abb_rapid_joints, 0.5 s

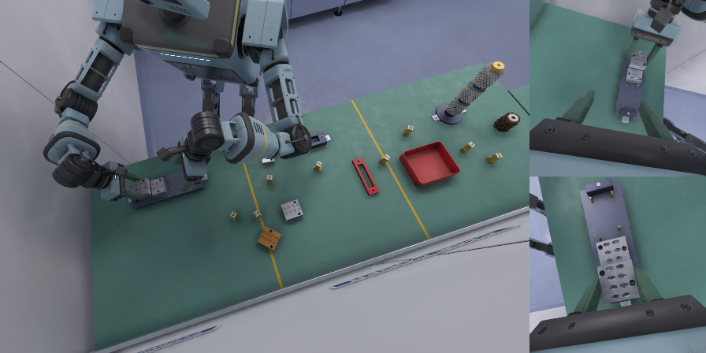R joints 103 21 -60 73 -93 99 -72, 582 -91 869, -17 33 -93, 87 50 2, 55. L joints 92 27 -35 109 -108 98 2, 544 96 991, 29 -52 -81, -87 -50 1, 78. Torso joints 346. Base. Camera 758 430 1647, -36 -13 -92, -23 97 -5
T_ROB_R: MoveAbsJ [102.8,20.9,-59.7,73.0,-93.4,99.1,-71.6], vmax, fine, tool0;
T_ROB_R: g_MoveTo 55.5;
T_ROB_L: MoveAbsJ [92.1,27.2,-34.8,109.3,-108.2,98.1,1.8], vmax, fine, tool0;
T_ROB_L: g_MoveTo 78.3;
Set_torso [345.8];
Set_base [0.0,0.0,0.0];

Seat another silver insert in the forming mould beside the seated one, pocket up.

T_ROB_R: MoveAbsJ [101.2,20.8,-60.5,72.5,-94.3,97.4,-72.6], vmax, fine, tool0;
T_ROB_R: g_MoveTo 45.5;
Set_base [-0.2,-0.1,0.0];
